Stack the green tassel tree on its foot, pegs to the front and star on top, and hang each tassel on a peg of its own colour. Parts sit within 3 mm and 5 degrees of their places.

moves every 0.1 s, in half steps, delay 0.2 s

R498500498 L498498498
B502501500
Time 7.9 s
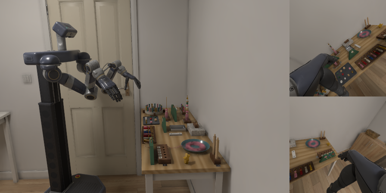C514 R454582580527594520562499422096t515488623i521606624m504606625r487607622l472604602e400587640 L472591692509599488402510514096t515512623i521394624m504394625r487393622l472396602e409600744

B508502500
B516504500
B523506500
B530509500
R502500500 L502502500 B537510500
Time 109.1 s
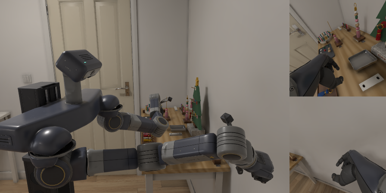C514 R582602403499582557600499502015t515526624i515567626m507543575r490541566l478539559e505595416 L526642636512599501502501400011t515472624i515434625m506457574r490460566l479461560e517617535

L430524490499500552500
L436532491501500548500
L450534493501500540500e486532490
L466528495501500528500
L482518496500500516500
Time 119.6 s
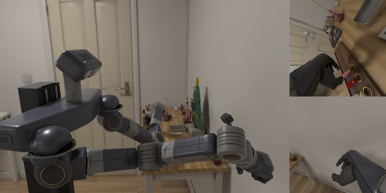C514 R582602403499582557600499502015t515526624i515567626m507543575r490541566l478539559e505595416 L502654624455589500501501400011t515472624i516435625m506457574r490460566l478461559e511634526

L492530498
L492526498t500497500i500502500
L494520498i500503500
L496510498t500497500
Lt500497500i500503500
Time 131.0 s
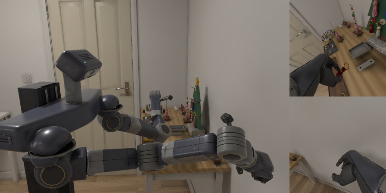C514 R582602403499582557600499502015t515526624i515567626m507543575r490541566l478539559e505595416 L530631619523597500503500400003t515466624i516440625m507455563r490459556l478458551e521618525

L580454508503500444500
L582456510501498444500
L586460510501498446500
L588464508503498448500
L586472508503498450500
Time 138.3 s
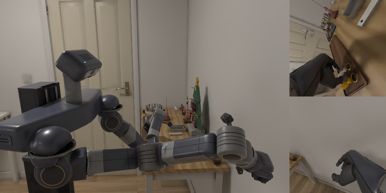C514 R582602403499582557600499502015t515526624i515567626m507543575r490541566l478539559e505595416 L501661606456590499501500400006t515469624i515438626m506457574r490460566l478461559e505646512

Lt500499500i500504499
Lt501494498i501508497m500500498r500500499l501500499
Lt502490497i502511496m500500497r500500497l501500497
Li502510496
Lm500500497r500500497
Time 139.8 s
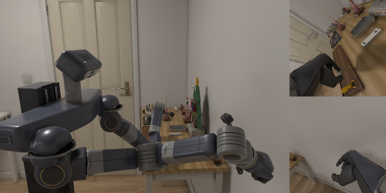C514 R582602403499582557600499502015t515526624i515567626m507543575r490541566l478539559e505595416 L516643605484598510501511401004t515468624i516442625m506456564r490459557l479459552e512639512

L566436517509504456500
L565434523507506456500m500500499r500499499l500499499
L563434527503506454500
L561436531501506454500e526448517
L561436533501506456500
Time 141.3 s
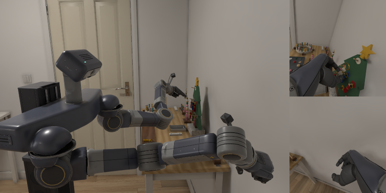C514 R582602403499582557600499502015t515526624i515567626m507543575r490541566l478539559e505595416 L574590634588547504503502400004t515468624i516442625m506455563r490457556l478458551e523600534

L512492506498500492500
L502496500
hold
hold
hold
hold
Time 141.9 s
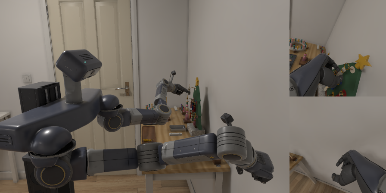C514 R582602403499582557600499502015t515526624i515567626m507543575r490541566l478539559e505595416 L576588636591542503503500400004t515468624i516442625m506455563r490457556l478458551e522597536

L504502500500508500500
L512506504500514500500
L516508506500512500500
L520510502500510500500
L518510498
L516510498
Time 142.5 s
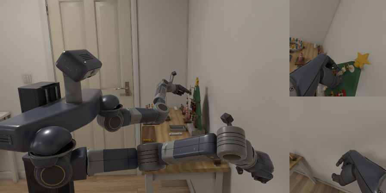C514 R582602403499582557600499502015t515526624i515567626m507543575r490541566l478539559e505595416 L581590636590543494494500400004t515468624i516442625m506455563r490457556l478458551e519596540

L512510498
L506506500
hold
L498500498
L496498498
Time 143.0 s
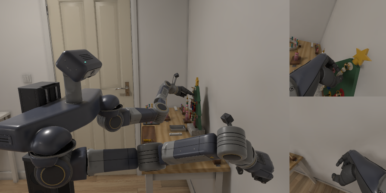C514 R582602403499582557600499502015t515526624i515567626m507543575r490541566l478539559e505595416 L584593636590543494493500400004t515468624i516442625m506455563r490457556l478458551e519596541

hold
Lt501492497i501506498
Lt500497499i500502499
Lt500501500i500499500
Lt500502500i500498500
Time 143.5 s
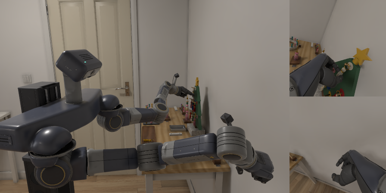C514 R582602403499582557600499502015t515526624i515567626m507543575r490541566l478539559e505595416 L584593636590543494493500400004t516468624i516441625m506455563r490457556l478458551e519597541

Lt500504500i500497500
Lt500504500i499496500
Lt500504500i499494500m500501505r500500503l500502504
Lm500501504r500501504l500501503
Lt500501500m500501508r500502507l501502506
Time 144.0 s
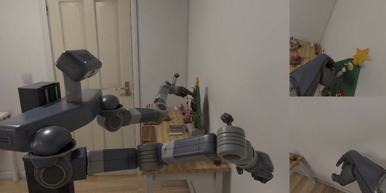C514 R582602403499582557600499502015t515526624i515567626m507543575r490541566l478539559e505595416 L584593636590543494493500400011t515472624i515437625m506455563r490457556l478458551e519597541

Lr500501504l501501503
Lm500499504r500500504l500500502
Lm500500502r500500502l500500502
Lm500500502r500500502
Lm500500502r500500502
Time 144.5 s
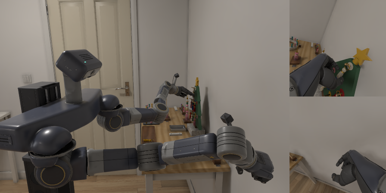C514 R582602403499582557600499502015t515526624i515567626m507543575r490541566l478539559e505595416 L584593636590543494493500400014t515474624i515433625m506457572r490459564l478460557e519597541

Lm500500502l500500502
L496498498r500501501
L488498496r500501501l501500501
L476498497
L460498497
L444498495500500502500i500501500e504506492
L432504488500500510500t500496499i501505499m500499500r500500499e506506492
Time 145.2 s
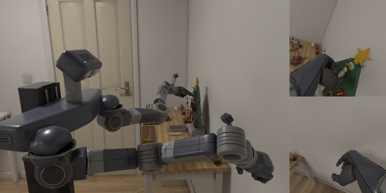C514 R582602403499582557600499502015t515526624i515567626m507543575r490541566l478539559e505595416 L581593636590543494494500400014t515474624i515433625m506457574r490460566l479461560e519598540

L424514480502500520500t500498500i500502500r500499500e506514488
L417524472503500528500t500496499i500504499r500500499
L415534466501498536500t501493499i501507499m500500497r500500497l500500498
L419542460501498540500t500501500i500499500m500500501r500500501l500501500
L423546458503500540500r500500501l500500501
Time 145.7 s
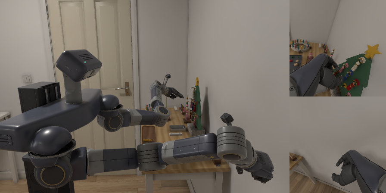C514 R582602403499582557600499502015t515526624i515567626m507543575r490541566l478539559e505595416 L560598631582557496495500400009t515471624i515436625m507456574r490460566l479461559e521603536

L425550456501500542500t499504501
L427552456501498544500
L427552454501498544500
L429554454501500544500
L431556456501498546500e491550472
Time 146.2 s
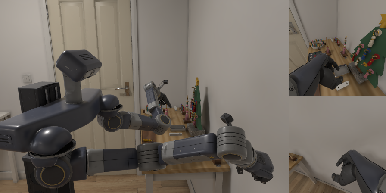C514 R582602403499582557600499502015t515526624i515567626m507543575r490541566l478539559e505595416 L537615618550586499497500400011t515472624i515435625m507456575r490460566l479461560e520615531

L433560455501498546500
L435562453499498544500
L435562455499498542500
L437564457499498542500
L441568459499500540500
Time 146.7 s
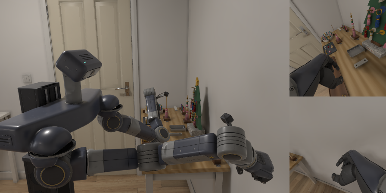C514 R582602403499582557600499502015t515526624i515567626m507543575r490541566l478539559e505595416 L519630607515599500499500400011t515472624i515435625m507456575r490460566l479461560e515631522

L447570465499498536500
L453566471501498532500
L468552479501500524500
L480534486498500516500
L492516494498500508500
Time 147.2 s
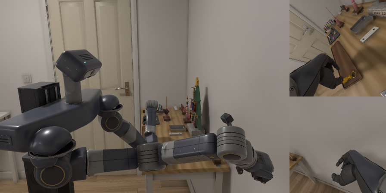C514 R582602403499582557600499502015t515526624i515567626m507543575r490541566l478539559e505595416 L503650598479598500501500400011t515472624i515435625m507456575r490460566l479461560e504647512

hold
hold
L496498498
L496500498
L496510498502500500500
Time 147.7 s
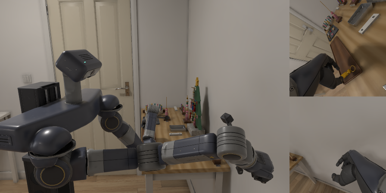C514 R582602403499582557600499502015t515526624i515567626m507543575r490541566l478539559e505595416 L502653597476597499501499400011t515472624i515435625m507456575r490460566l479461560e503648511

L494520500
L492530500
L492536498t500496500i500503500
L494530498t500495500i500504500
L496520498t500495500
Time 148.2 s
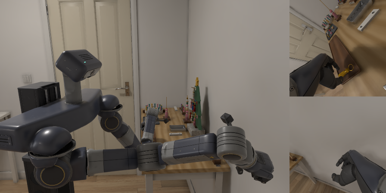C514 R582602403499582557600499502015t515526624i515567626m507543575r490541566l478539559e505595416 L501659597475597500501500400010t515471624i515435625m507456575r490460566l479461560e498652508

L498510498t500496500i500504500
L496506498500500502500t500496500i500504500
L494506496t501500500i500501500
Lt501496499i501504499m500500499r500500499l500500499
Lt501491497i501508497m500500497r500500497l500500497
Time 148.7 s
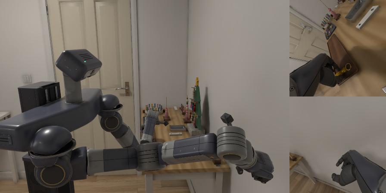C514 R582602403499582557600499502015t515526624i515567626m507543575r490541566l478539559e505595416 L501661597476597501501501400004t515467625i516440625m507456574r490460566l479461560e497652507

R498500498 L498498498500500500500t501490497l501500497
Lt501489497i501509497m500500497r500500497
L498500498500500500500m500500497r500500497l501499498
Lt501490497m500500497l500500498
L498500498m500500497r500500497l500500498
Lm500500497r500500497l500500498
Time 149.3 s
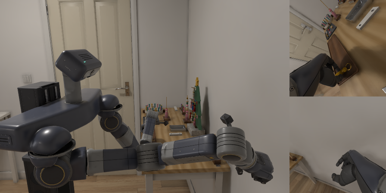C514 R582602403499582557600499502015t515526624i515567626m507543575r490541566l478539559e505596416 L501661597477597501501501400002t515465624i516440625m507456570r490460561l479460556e497652507

L498500498
Lm500500497r500499497l500499498
L500498500500500500500e510494496
Lm500500497l500499498e518490490
Le520486488
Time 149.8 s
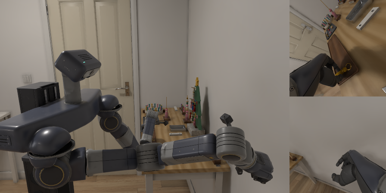C514 R582602403499582557600499502015t515526624i515567626m507543575r490541566l478539559e505596416 L501661597477597501501501400002t515465624i516440625m507456566r490459557l479459553e498652507

Lm500499498r499499499l500499499
L496500498
hold
Lr500498499
hold
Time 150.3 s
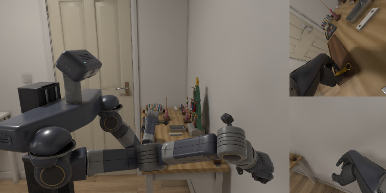C514 R582602403499582557600499502015t515526624i515567626m507543575r490541566l478539559e505595416 L502661597477597501501501400003t515465624i516440625m507455563r490458556l478458551e501650506

R498496498 L498494498
R496482498e500484498 L498480498e500482500
R496466498e500466498 L498464500e500464498
R496454498e500456498 L496454500e500456500
R496448498e502452496 L496448498e504456502
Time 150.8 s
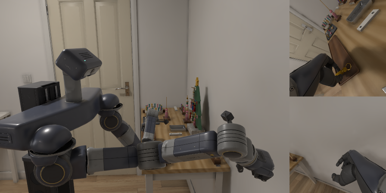C514 R582597403499582557600499502015t515526624i515567626m507543575r490541566l478539559e505591416 L502656598477597501501501400003t515465624i516440625m507455563r490457555l478458551e501646506

R498452498e502456496 L498450498e504458502
R498460498e500460498 L500458498e502460500
R498466498e500464500 L498466500e498464498
R498476500e500472500 L498478500e492470494
hold
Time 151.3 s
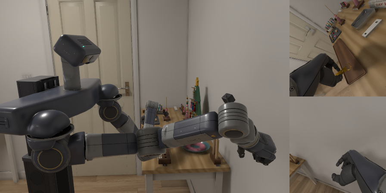C514 R582585403499582557600499502015t515526624i515567626m507543575r490541566l478539559e505579416 L502643598477597501501501400003t515465624i516440625m507455563r490457555l478458551e502635506

R496500498
hold
hold
hold
L500488506500500492500
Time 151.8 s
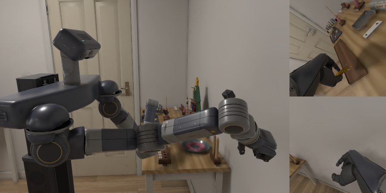C514 R582584403499582557600499502015t515526624i515567626m507543575r490541566l478539559e505578416 L502643598477597501501501400003t515465624i516440625m507455563r490457555l478458551e501633506

L506478518500500482500
L517466532501500472500
L529456541501498462500
L541448547501498454500
L551448549501500450500
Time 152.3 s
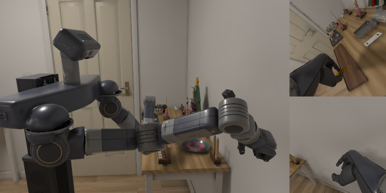C514 R582584403499582557600499502015t515526624i515567626m507543575r490541566l478539559e505578416 L507637604497600501502501400003t515465624i516440625m507455563r490457555l478458551e507627513

L559454547501500448500
L565462543501498448500
L569468538503498448500
L573472534503498448500
L575478530503498448500
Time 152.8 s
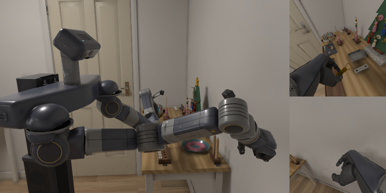C514 R582584403499582557600499502015t515526624i515567626m507543575r490541566l478539559e505578416 L526625617545589502503501400003t515465624i516440625m507455563r490457555l478458551e514615522

L579482528503498448500e514480498
L583486526503498448500
L587490522503498448500
L588494520503500450500
L590498518503500452500
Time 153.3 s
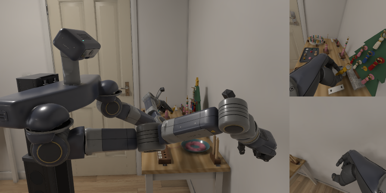C514 R582584403499582557600499502015t515526624i515567626m507543575r490541566l478539559e505578416 L551619626582557504504501400003t515465624i516440625m507455563r490457555l478458551e517610523

L586502514501498456500
L578506510501498462500
L558506505501498472500
L536506501502498482500
L516504498502498492500
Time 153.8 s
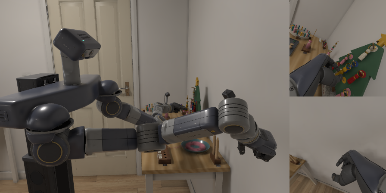C514 R582584403499582557600499502015t515526624i515567626m507543575r490541566l478539559e505578416 L575618630598521505505500400003t515465624i516440625m507455563r490457555l478458551e517610524

hold
L498498498
hold
L498500498
L492508498
L488520496e498506500
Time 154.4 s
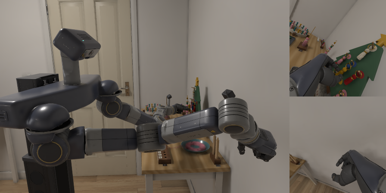C514 R582584403499582557600499502015t515526624i515567626m507543575r490541566l478539559e505578416 L576619630598519506506501400003t515465624i516440625m507455563r490457555l478458551e517610524

L484536496e492512502
L486550496e486518504
L494556500
L504552500
L510536498
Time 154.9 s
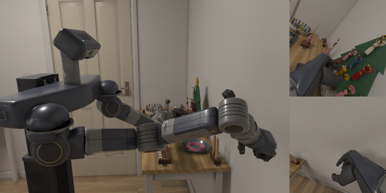C514 R582584403499582557600499502015t515526624i515567626m507543575r490541566l478539559e505578416 L574630630598519506506501400003t515465624i516440625m507455563r490457555l478458551e514614525

L514520498
hold
L500498498
hold
hold
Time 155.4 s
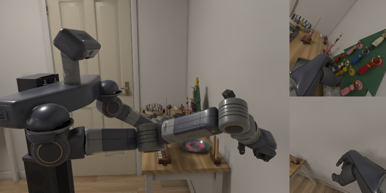C514 R582584403499582557600499502015t515526624i515567626m507543575r490541566l478539559e505578416 L577636630598519506506501400003t515465624i516440625m507455563r490457555l478458551e512615526

L506500496
L514504496500498500500
L520506498
L522508498
L520510500
L516510498
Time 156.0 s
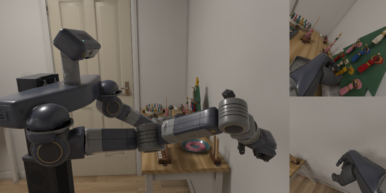C514 R582584403499582557600499502015t515526624i515567626m507543575r490541566l478539559e505578416 L581637630598519506506501400003t515465624i516440625m507455563r490457555l478458551e512614527

L510508498
L506506498
hold
L498498498
hold
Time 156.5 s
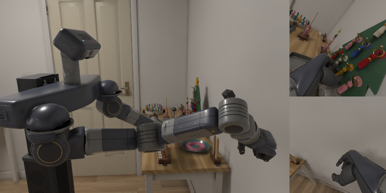C514 R582584403499582557600499502015t515526624i515567626m507543575r490541566l478539559e505578416 L585641630598519506506501400003t515465624i516440625m507455563r490457555l478458551e512613530

hold
L496498500
Lt500493498i501507498
Lt500498499i500502499
Lt500501500i500499500
L498498498t500502500i500498500
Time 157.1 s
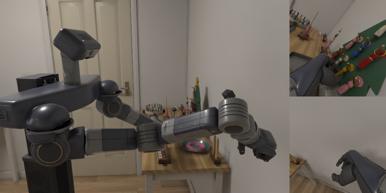C514 R582584403499582557600499502015t515526624i515567626m507543575r490541566l478539559e505578416 L584641630598519507507501400003t515466624i516440625m507455563r490457555l478458551e512613530

Lt501503500i500497500
Lt500504500i499496500
Lt500506500i499496500m500502503r500502504l501502502
Li500497500m500501503l500501503
Li500498500m499501507r500502507l501502506
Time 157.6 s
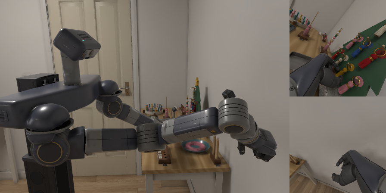C514 R582584403499582557600499502015t515526624i515567626m507543575r490541566l478539559e505578416 L584641630598519507507501400010t515471624i515435625m507455564r490457556l478459552e512613530

Lm499500504r500500504l500500504
Lr500500503l500500502
Lm500500502r500500502l500500502
Lr500500502
Lm500500502r500500502
Lm500500502r500500502l500500501
L496496498m500500502
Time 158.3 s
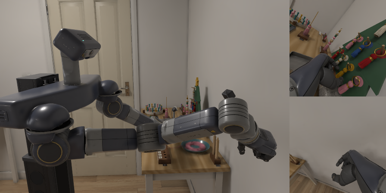C514 R582584403499582557600499502015t515526624i515567626m507543575r490541566l478539559e505578416 L585641630598519507507501400014t515473624i515433625m506457571r490459565l478460558e512613530

L488496498m500500502r500501501
L478496496m500500502l501501501
L462496497
L450494497
L442488497m500499501
L436482497t500505500i500495500
